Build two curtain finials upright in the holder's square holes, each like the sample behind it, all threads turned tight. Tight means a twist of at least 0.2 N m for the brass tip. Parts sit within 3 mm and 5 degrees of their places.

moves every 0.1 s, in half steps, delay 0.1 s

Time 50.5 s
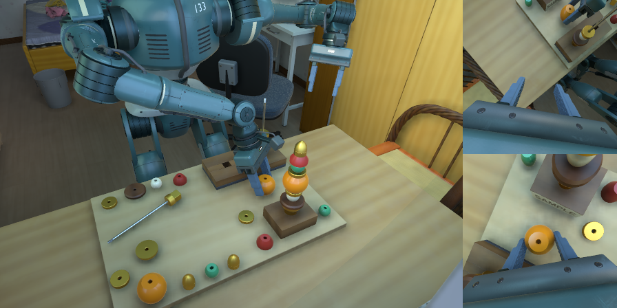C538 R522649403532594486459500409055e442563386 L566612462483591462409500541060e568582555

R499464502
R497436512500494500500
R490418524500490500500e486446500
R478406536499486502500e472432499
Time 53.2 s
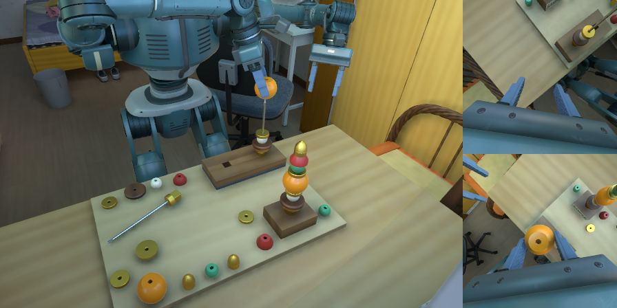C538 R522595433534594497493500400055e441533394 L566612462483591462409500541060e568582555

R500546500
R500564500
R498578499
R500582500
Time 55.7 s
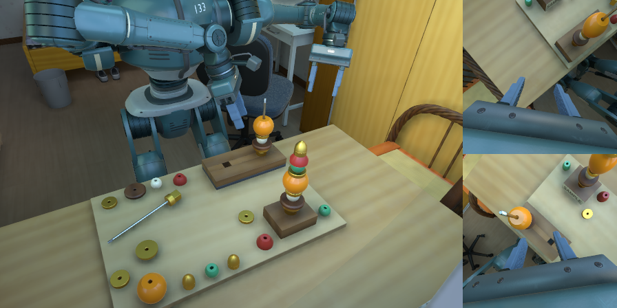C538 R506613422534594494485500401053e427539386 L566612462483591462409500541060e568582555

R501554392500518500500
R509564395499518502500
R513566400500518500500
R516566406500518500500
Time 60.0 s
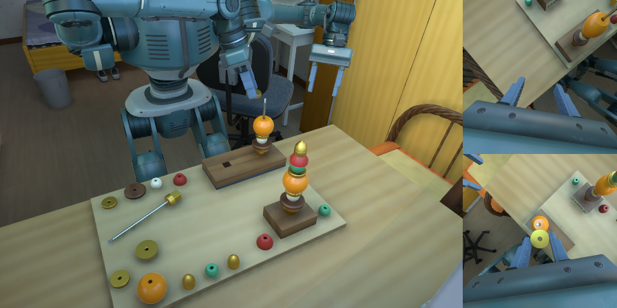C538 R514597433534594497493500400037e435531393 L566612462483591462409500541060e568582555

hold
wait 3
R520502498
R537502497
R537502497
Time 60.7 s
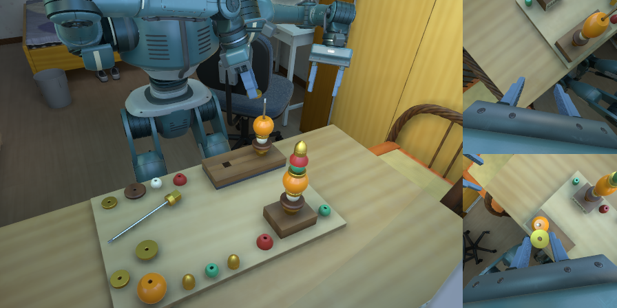C538 R516597433534594497493500400037e436532393 L566612462483591462409500541060e568582555

R525502497
R513508499
R504516500
R502528501
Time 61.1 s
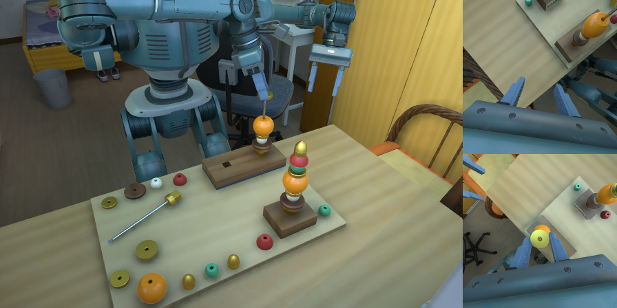C538 R521598433534594497493500400037e441533394 L566612462483591462409500541060e568582555

R500540500
R500552500
R500558500
R500548500
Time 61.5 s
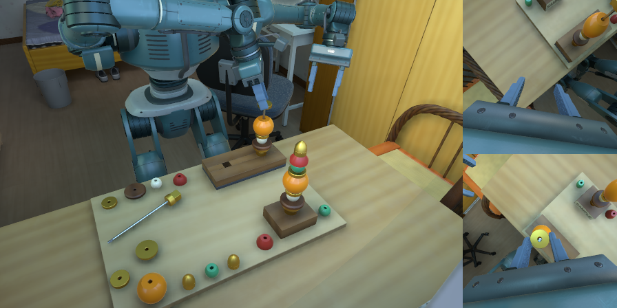C538 R522606433534594497493500400037e443537394 L566612462483591462409500541060e568582555

R500530500
R500514500
hold
hold
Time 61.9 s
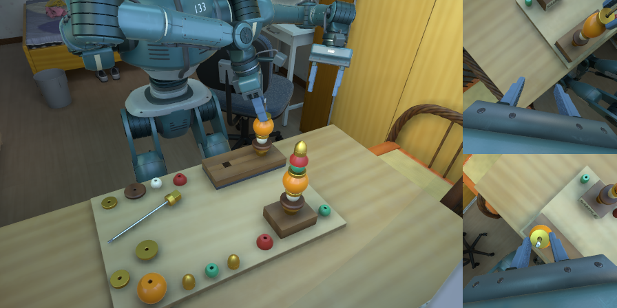C538 R522614433534594497493500400037e444540393 L566612462483591462409500541060e568582555

hold
R500500500500500500510 L498506485500500500485
R498498499 L496514462
R491486499 L495524433501500498500
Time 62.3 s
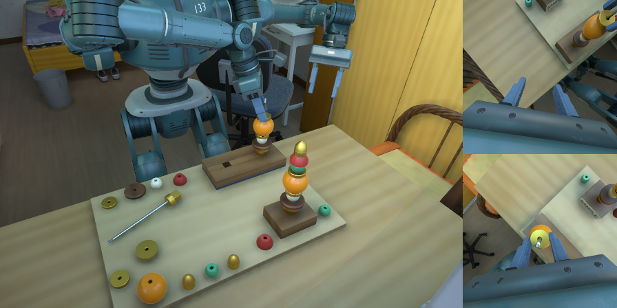C538 R522614433534594497493500400041e444540393 L565613460483591461409500541051e569581554

R478472501e479476499 L494530411503500499500
R466464502 L493528394503500499500
R453464499500498500513 L494526385502500497500
R435470490500496500500 L492528381502500497500
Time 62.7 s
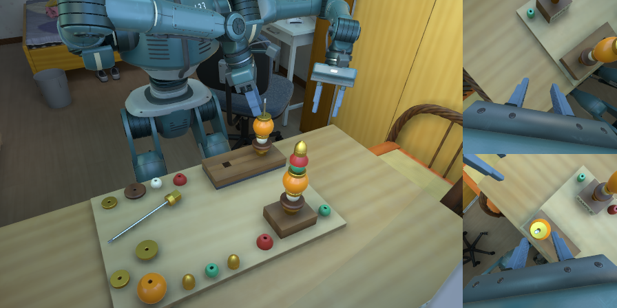C538 R516608433534594497493500400051e440536393 L564618440483592464409500541045e580569538

R420476481501492498500 L489532382503500499500
R403484470501490498500 L486536383503500499500
R395490460499488497500 L485536384
R391500451499488497500e360518478 L482538385501500498500
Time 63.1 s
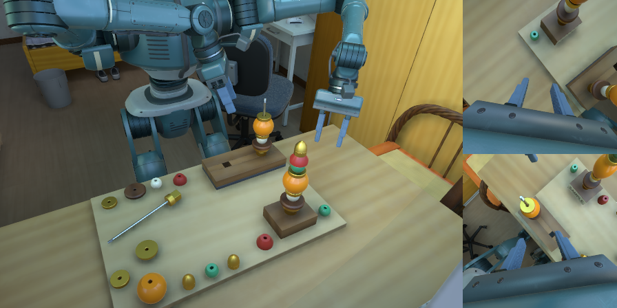C538 R498603428536593500499500400060e422534387 L562626416484593467409499541045e587557509

R393510445501488498500e353530490 L484540386502500497500
R397516438501488498500 L484540393
R399520435501488498500 L485538403501498498500
R400520433500488500500 L489530427
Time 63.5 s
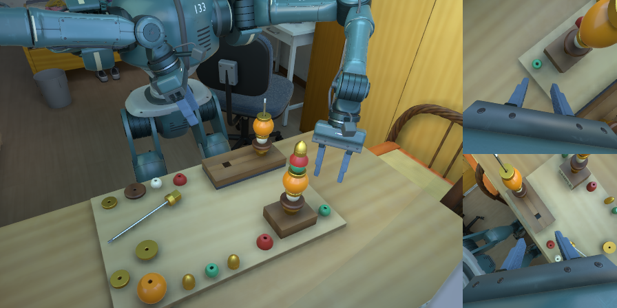C538 R476605416538592503508500400060e391541384 L559634393486594468409500541045e583557482

R401520431500490500500 L493522451500500500500
R403518432500490500500e376554562 L497510475
R405516433501488498500e392550571
R405514433499488497500e408550575 L500500500
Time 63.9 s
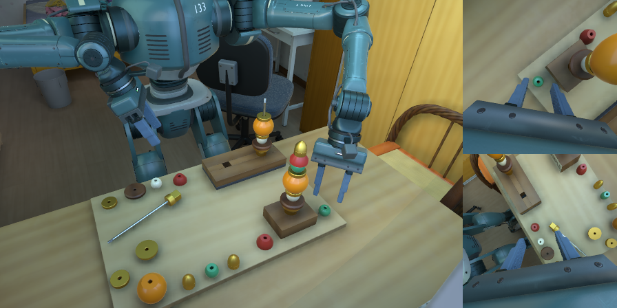C538 R455609402539592507516500401060e361554394 L557638383486594469409500541045e578561470

R402512434499488497500e424546575
R404510438500488500500
R412506445500490500500
R432504458500492500500
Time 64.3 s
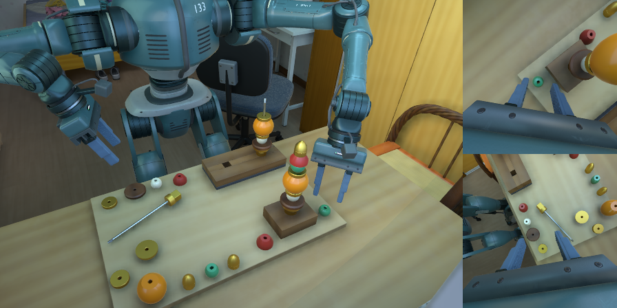C538 R435611389540591510524500403060e344564410 L557638384486594469409500541045e578561470

R456502472
R480502487500498500500
R493502496
hold
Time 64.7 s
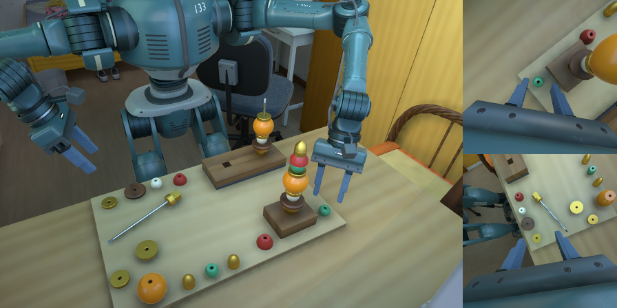C538 R426612384541590512527500404060e340567416 L557638384486594469409500541045e578561470

hold
L500512500
L503526499
L503542499
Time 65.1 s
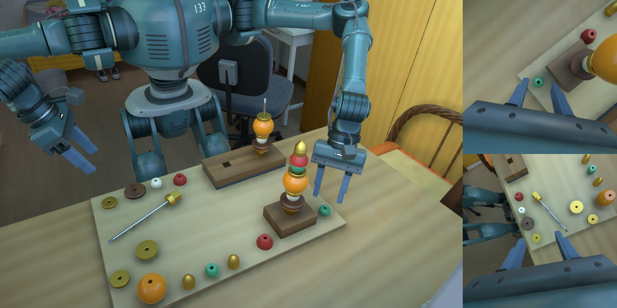C538 R426612384541591512527500404060e340567416 L557640384486594469409500541045e578561470

L500548500
L499544502
L500532500500500500474
L501516498
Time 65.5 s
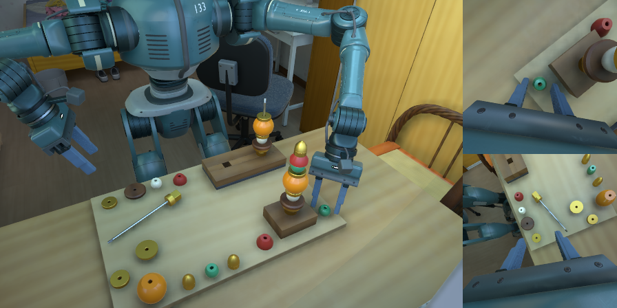C538 R426612384541591512527500404060e340567416 L557649384486594469409500541044e577566468

L500506500
L500502500
hold
hold
L499484502
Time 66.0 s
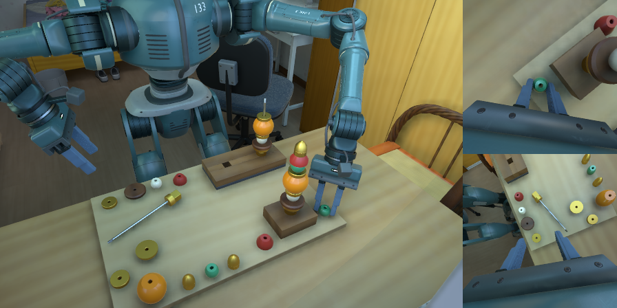C538 R426612384541591512527500404060e340567416 L557651383486594469409500541028e577568468

L498464503501502498500
L488438516500514500500
L477424533500528500500
L465416551500544500500e520462548
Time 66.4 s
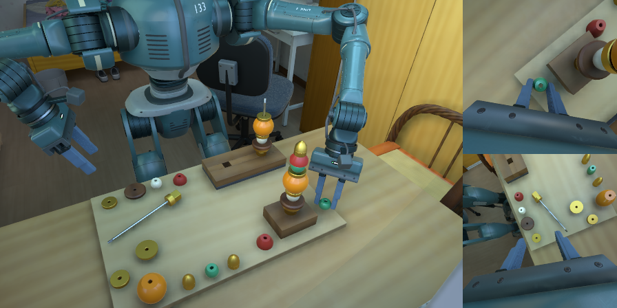C538 R426612384541591512527500404060e340567416 L556644385485594469410500545028e578564470

L457418565500554500500e518460551
L452422576502558501500
L451426582502560501500
R500498500 L451428582502560501500
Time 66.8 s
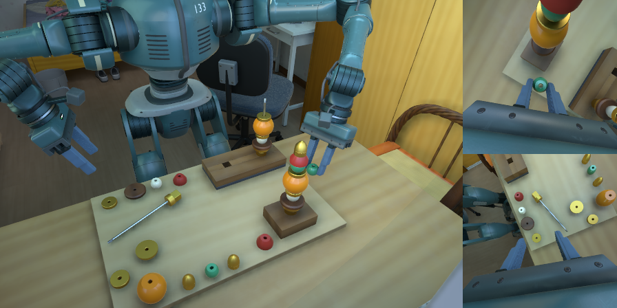C538 R426612384541591512527500404060e340567416 L548626398475594476432501573028e582556481

L450430584502560501500
L450430584502560501500
L451430582502558501500
L456434578502556501500e500478526
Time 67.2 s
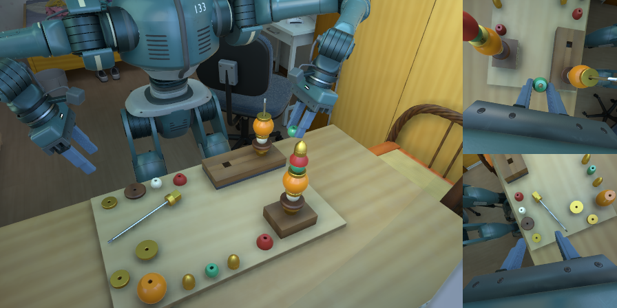C538 R426612384541591512527500404060e340567416 L537611416468594489470501595028e584553491

L461438570500550500500e497476520
L470452552500534500500
L479468534502518501500
L489484517502508501500
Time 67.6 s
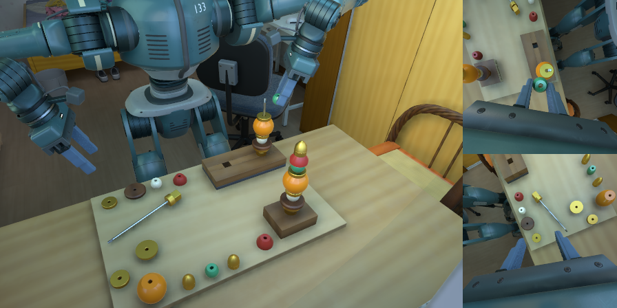C538 R426612384541591512527500404060e340567416 L529598431466594500504501600028e584549496

hold
hold
hold
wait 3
L485500502
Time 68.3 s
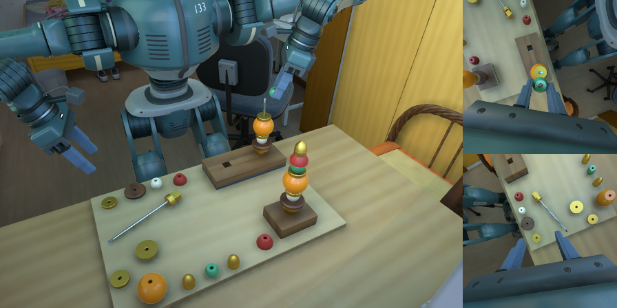C538 R426612384541591512527500404060e340567416 L528596433466594502507500600028e584548496

L470502503
L468502501
L477504502
L490508501
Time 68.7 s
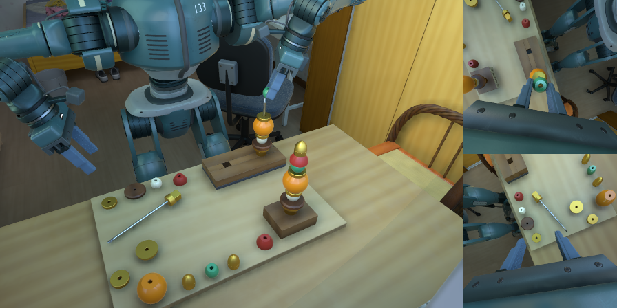C538 R426612384541591512527500404060e340567416 L523597433466594502507500600028e584547494

L497514501
L500526500
L500536500
L500544500
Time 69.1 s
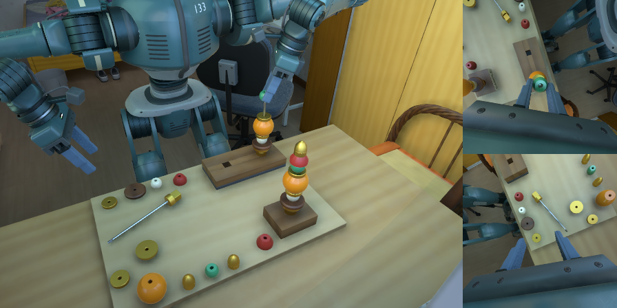C538 R426612384541591512527500404060e340567416 L522600433466594502507500600028e584549493

L500548500e502512497
L500540500
L500526500
L500512500
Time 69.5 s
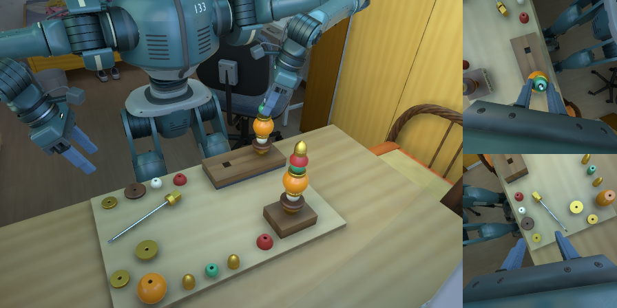C538 R426612384541591512527500404060e340567416 L522609433466594502507500600028e584551493

L500504500
hold
hold
R512510510500494500493 L500502500500500500511
R528520520499488502500 L502498501
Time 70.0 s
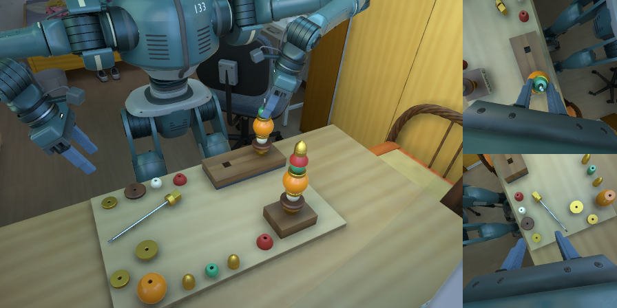C538 R426612384541591512527500404060e340567416 L522611433466594502507500600028e585552492

R549528535498482503500 L512486500
R566534549498476503500 L523470498
R582540558498472503500e562474428 L533466497500498500500
R588542560497470505500e581470416 L542468498500492500521
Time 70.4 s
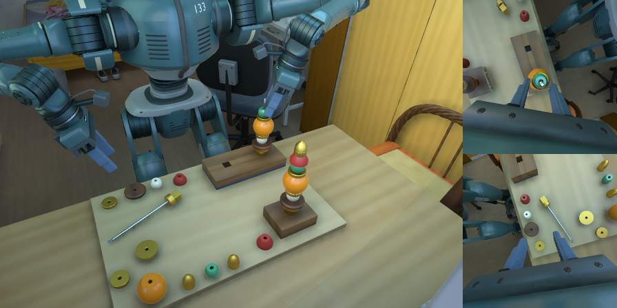C538 R436617391537592516539500408053e345564409 L524608433466594502507500600039e585552494

R588548560497468505500e591478415 L552476507501476503500
R583558559498468503500e604492421 L559484518501460503500
R575562557498470503500 L563496535500446504500
R566560549496474502500 L565508550498440503500
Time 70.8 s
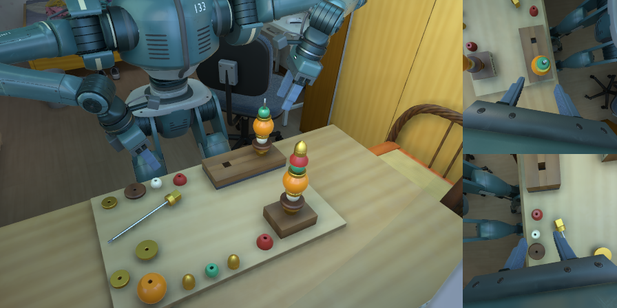C538 R454628404529593522559500420053e365560391 L535603435465593497490500600060e586553505

R547548534497480501500 L561518562498436503500
R528534522499488502500 L555524567500436504500
R512516510500494500500 L555526567498436503500
L560526563498438503500
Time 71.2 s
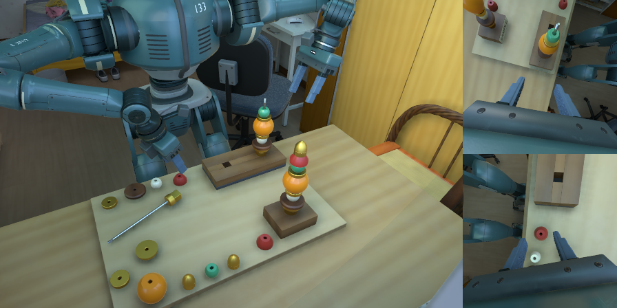C538 R464639412524594525571501430053e382563382 L548606447467592479447500585060e583564531

R500500500 L564524556498440503500e445558595
L564520549499444502500e447550578
L552514537499456502500e457534553
L536508525500470500500e472522530
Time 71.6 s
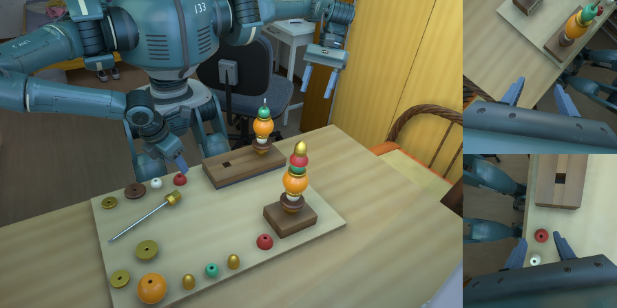C538 R465639412524594525572500430053e383563382 L561611459478591464415500553060e572576552

L519504512500486500500e486510515
hold
hold
hold
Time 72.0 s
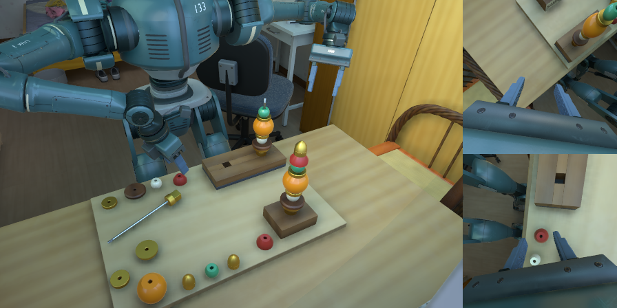C538 R465639412524594525572500430053e383563382 L566612462482591461409500541060e568579556

R500512500
R500526500
R500542500
R499550497
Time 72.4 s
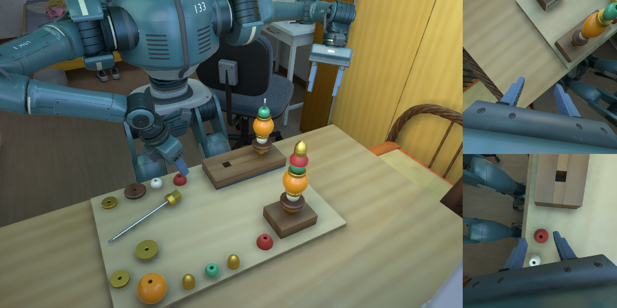C538 R465642412524594525572500430053e383565382 L566612462482591462409500541060e568579556

R498546499e512514496
R500532500500500500473e514506497
R501516498e506506499
R500506500
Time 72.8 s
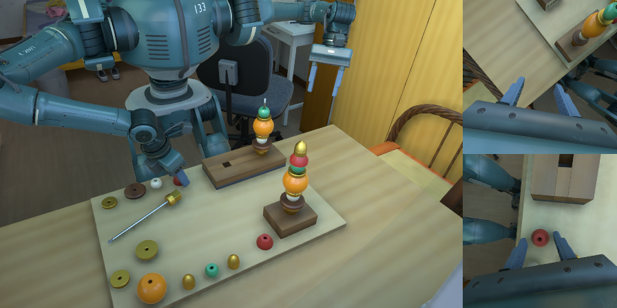C538 R465651412524594525572500430049e386568381 L566612462482591462409500541060e568579556

hold
hold
hold
R500484500
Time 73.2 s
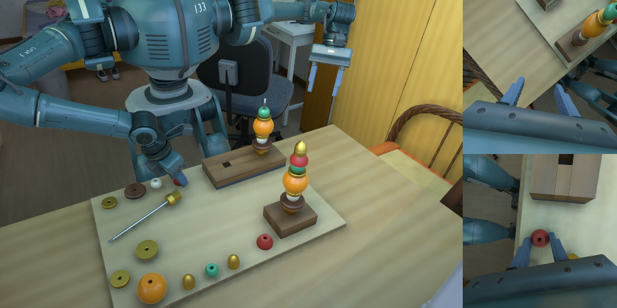C538 R465652412524594525572500430036e386569381 L566612462482591462409500541060e568579556

R503464502
R516440508500506500500
R534424514500512500500
R553416521500518500500
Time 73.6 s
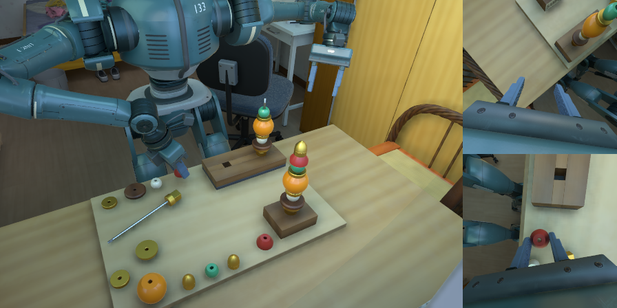C538 R467642413525594524569500428036e385566381 L566612462482591462409500541060e568579556

R566416527500522500500
R575420531500524500500e577448494
R581424532500526500500
R586428533500526500500
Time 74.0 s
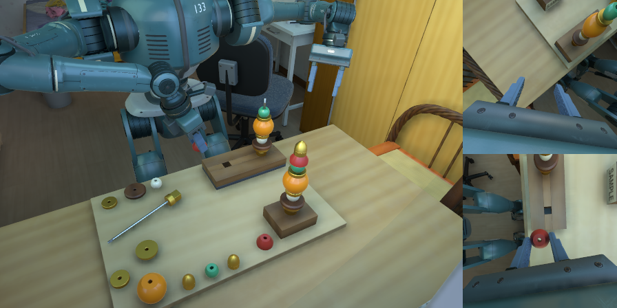C538 R482625419528594519557500418036e397556379 L566612462482591462409500541060e568579556

R589430532501526498500
R587432531501526498500
R584430531501524498500
R578434530500522500500e575450531
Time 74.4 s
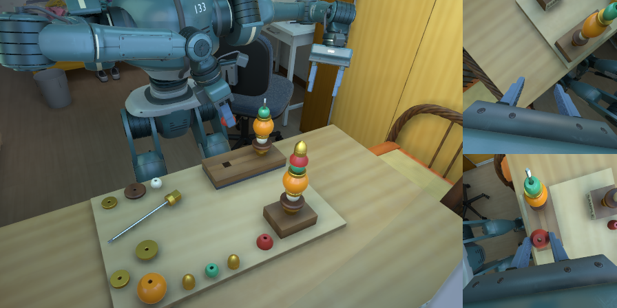C538 R500610425531594514540501408036e416546381 L566612462482591462409500541060e568579556

R568440526500520500500
R551454520498514499500
R534468514499508497500
R516484505
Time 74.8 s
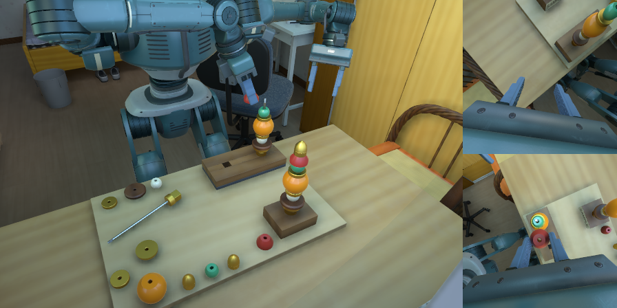C538 R513598430532594509528500404036e430537388 L566612462482591462409500541060e568579556

hold
R500500500
hold
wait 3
R517502506
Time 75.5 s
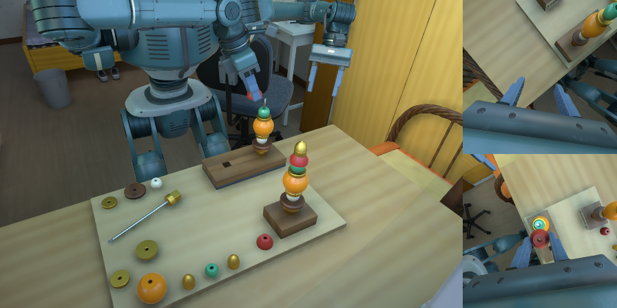C538 R515597431533594509528500404036e432536389 L566612462482591462409500541060e568579556

R536504511
R536504511
R524504508
R511508505
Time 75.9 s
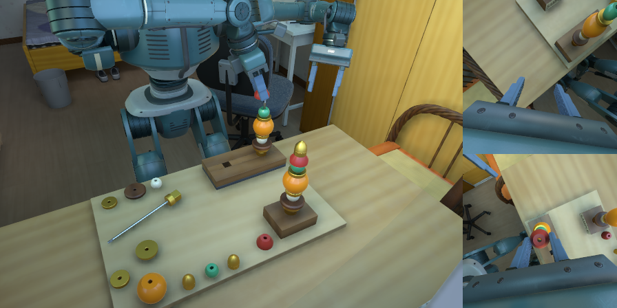C538 R520598433533594509528500404036e437537391 L566612462482591462409500541060e568579556

R504514500
R501524498
R500532500
R500532500
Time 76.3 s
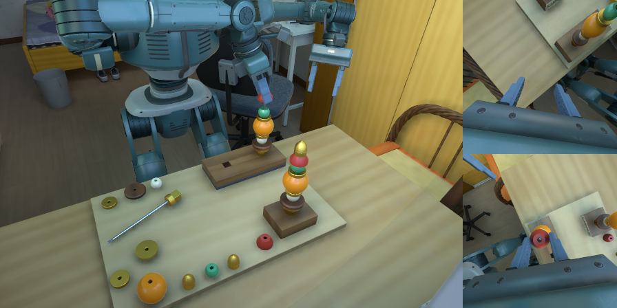C538 R522601433533594509528500404036e439538391 L566612462482591462409500541060e568579556

R500526500
R500516500
hold
hold
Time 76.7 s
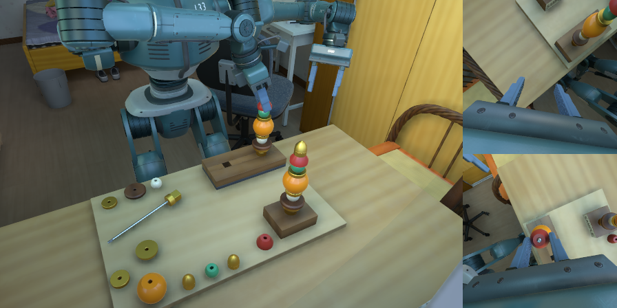C538 R522606433533594509528500404036e440541390 L566612462482591462409500541060e568579556

hold
R500498500500500500511
hold
hold
hold
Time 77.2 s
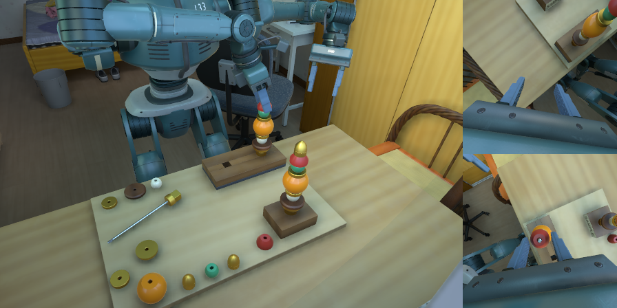C538 R522606433533594509528500404048e440541390 L566612462482591462409500541060e568579556

R498490499
R496474500
R494460499
R490452496
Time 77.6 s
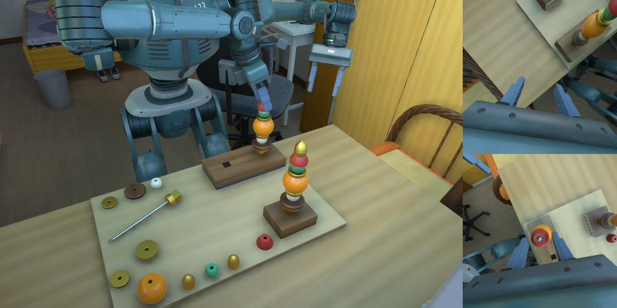C538 R521604433533594509528500404047e439540390 L566612462482591462409500541060e568579556

R487462487
R484484469500498504500
R481508443499494506492
R476524414497490508500
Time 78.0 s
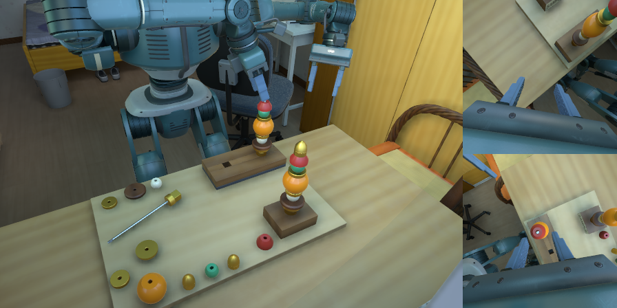C538 R519596430532594509528500404047e435537390 L566612462482591462409500541060e568579556

R472532398496488510500
R470536389497488512500
R470540387496488514500e475526484
R470542387494488513500
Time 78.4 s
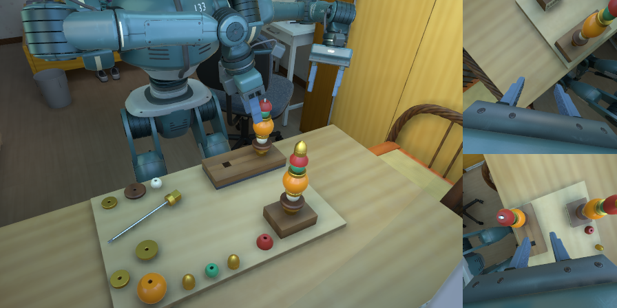C538 R513603409525596510536500407039e427544384 L566612462482591462409500541060e568579556

R471542388494488510500
R472544386494488510500
R476546388493488512500
R477550389493488512500
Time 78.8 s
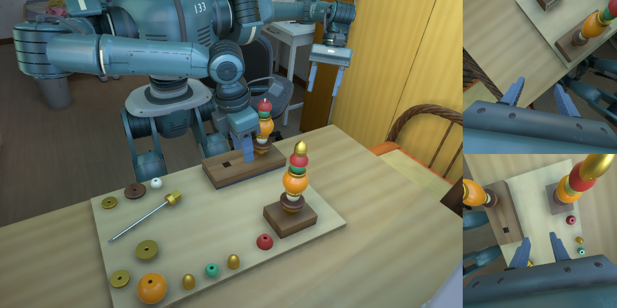C538 R507612385516598508544500410039e423551381 L566612462482591462409500541060e568579556

R479556390493488512500
R481560394494488510500
R488566403494488510500
R495574417492488509500
